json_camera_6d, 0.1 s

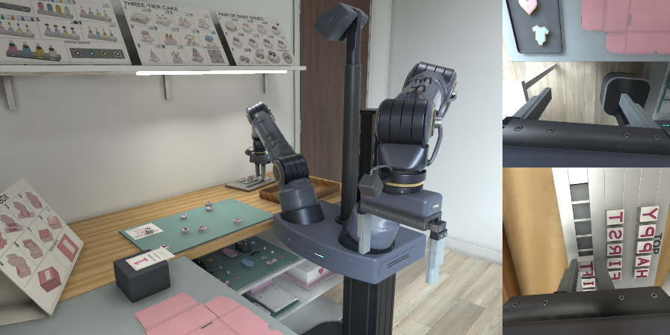R 51 45 1873, 4 97 24, -76 -13 64, 25. L 236 149 568, 4 97 24, -58 -17 80, 110. Base. Camera 1339, -4 -97 -23
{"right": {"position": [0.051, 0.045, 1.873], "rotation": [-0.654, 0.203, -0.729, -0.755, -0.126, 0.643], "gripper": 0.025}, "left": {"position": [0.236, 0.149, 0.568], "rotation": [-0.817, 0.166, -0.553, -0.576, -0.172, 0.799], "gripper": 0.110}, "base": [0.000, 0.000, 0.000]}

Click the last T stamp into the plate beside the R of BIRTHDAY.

{"right": {"position": [0.050, 0.056, 1.875], "rotation": [-0.651, 0.204, -0.731, -0.758, -0.125, 0.640], "gripper": 0.000}, "left": {"position": [0.236, 0.149, 0.568], "rotation": [-0.817, 0.165, -0.553, -0.576, -0.172, 0.799], "gripper": 0.110}, "base": [0.000, 0.000, 0.000]}
